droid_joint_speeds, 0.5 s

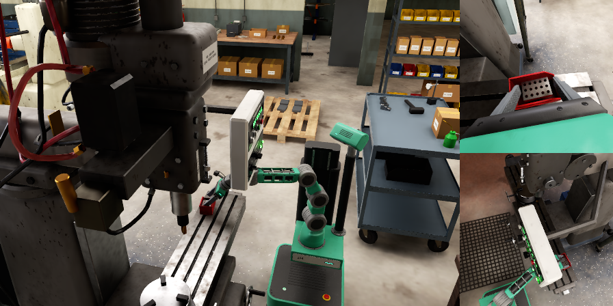R joints 68 -1 16 76 22 47 -7, 198 -592 61, -1 -66 -75, -99 -10 10, 81. Torso joints 180. Camera 1827 -1 1321, -84 -24 -49, -26 96 -2

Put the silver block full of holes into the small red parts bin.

[-0.04, -0.50, 0.17, 0.48, -0.08, -0.73, 0.19, 0.26, 0.000]
